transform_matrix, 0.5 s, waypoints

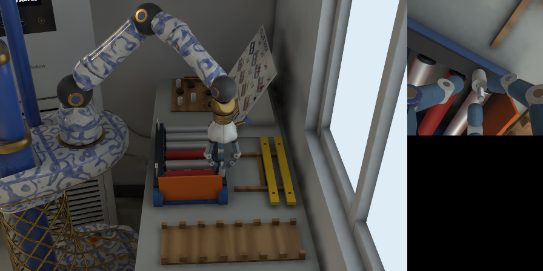R 376 -385 111, -1 -1 -100, -46 -89 1, 31, tips 0 -23 146, 20 11 146, -20 12 147. Base. Camera -302 -1437 1071, 41 71 -57, 87 -50 0
matrix: 0.888 -0.459 -0.010 0.376 -0.459 -0.888 -0.011 -0.385 -0.004 0.015 -1.000 0.111; gripper: 0.031; thumb: 0.000 -0.023 0.146; index: 0.020 0.011 0.146; middle: -0.020 0.012 0.147
base: 0.000 0.000 0.000

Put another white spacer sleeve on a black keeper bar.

matrix: 0.888 -0.459 -0.012 0.400 -0.459 -0.888 -0.010 -0.283 -0.006 0.014 -1.000 0.151; gripper: 0.030; index: 0.021 0.011 0.146
